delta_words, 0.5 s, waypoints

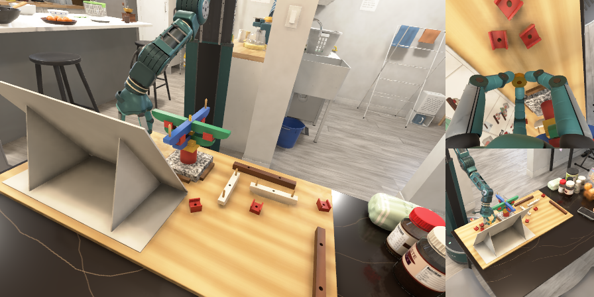R -213 376 600, 11 99 -5, 98 -11 14, 22, tips 0 -20 151, 16 10 151, -17 10 151. Base. Camera 444, 6 54 84, 99 -12 0

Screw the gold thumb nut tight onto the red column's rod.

R right 12 up 123 near 3 ccw 5 close 15t500507497i490494495m511494494
